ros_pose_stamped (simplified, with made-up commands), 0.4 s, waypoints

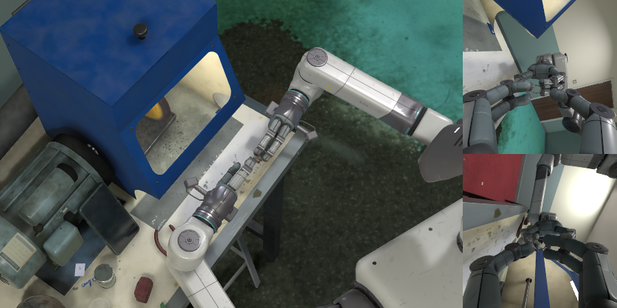R 560 84 88, -47 88 -4, -31 -12 94, 11, tips 0 -16 130, 12 13 131, -12 12 131. L 557 116 102, 47 -88 -9, -31 -26 91, 27, tips 0 23 130, 12 -21 131, -12 -21 131. Camera -129 520 1541, 44 -23 -87, -52 -86 -3
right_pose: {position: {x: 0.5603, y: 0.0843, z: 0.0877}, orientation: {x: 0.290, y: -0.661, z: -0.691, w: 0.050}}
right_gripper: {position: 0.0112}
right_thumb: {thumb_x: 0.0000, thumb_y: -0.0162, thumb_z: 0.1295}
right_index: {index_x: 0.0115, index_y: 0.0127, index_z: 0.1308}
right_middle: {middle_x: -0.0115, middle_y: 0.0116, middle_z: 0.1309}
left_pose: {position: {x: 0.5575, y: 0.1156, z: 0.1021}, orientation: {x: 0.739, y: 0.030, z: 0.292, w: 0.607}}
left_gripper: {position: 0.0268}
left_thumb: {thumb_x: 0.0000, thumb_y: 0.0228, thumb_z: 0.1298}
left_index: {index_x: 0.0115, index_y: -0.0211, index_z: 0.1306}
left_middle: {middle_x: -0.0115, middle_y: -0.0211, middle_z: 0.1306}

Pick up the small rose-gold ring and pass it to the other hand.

right_pose: {position: {x: 0.5694, y: 0.0879, z: 0.0984}, orientation: {x: 0.296, y: -0.611, z: -0.734, w: 0.026}}
right_gripper: {position: 0.0000}
right_thumb: {thumb_x: 0.0000, thumb_y: -0.0128, thumb_z: 0.1279}
right_index: {index_x: 0.0115, index_y: 0.0099, index_z: 0.1296}
right_middle: {middle_x: -0.0115, middle_y: 0.0089, middle_z: 0.1297}
left_pose: {position: {x: 0.5630, y: 0.1059, z: 0.1005}, orientation: {x: 0.739, y: 0.030, z: 0.292, w: 0.606}}
left_gripper: {position: 0.0269}
left_thumb: {thumb_x: 0.0000, thumb_y: 0.0227, thumb_z: 0.1298}
left_index: {index_x: 0.0115, index_y: -0.0214, index_z: 0.1311}
left_middle: {middle_x: -0.0115, middle_y: -0.0214, middle_z: 0.1311}
